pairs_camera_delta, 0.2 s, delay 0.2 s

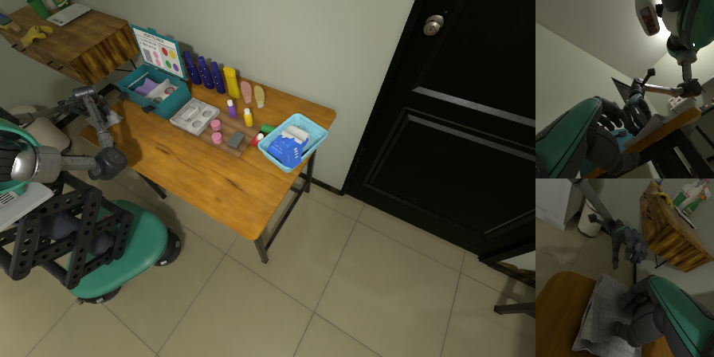R -780 -290 1173, 7 52 85, -66 -61 43, 21, tips 15 28 124, 21 64 125, 4 65 125, -12 60 122, -27 62 109. L -895 -333 1218, 91 42 -3, -17 42 89, 50, tips 15 -14 125, 21 -79 125, 4 -79 126, -13 -80 121, -27 -82 109. Base. Camera 1528, -7 -51 -86

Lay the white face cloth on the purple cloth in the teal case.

R: position x=-19 y=-9 z=+8 rotation rx=+0.5 ry=+0.1 rz=+0.5 grip=-1 thumb thumb_x=+1 thumb_y=+2 thumb_z=+0 index index_x=+0 index_y=+1 index_z=+0 middle middle_x=+0 middle_y=+1 middle_z=+1 ring ring_x=+0 ring_y=+0 ring_z=+0 little little_x=+0 little_y=+1 little_z=+0 | L: position x=+0 y=+0 z=+0 grip=-1 thumb thumb_x=+0 thumb_y=+0 thumb_z=+0 index index_x=+0 index_y=+0 index_z=+0 middle middle_x=+0 middle_y=-1 middle_z=+0 ring ring_x=+0 ring_y=+0 ring_z=+0 little little_x=+0 little_y=+0 little_z=+0 | base forward=+0 left=+0 turn_left=+0.0
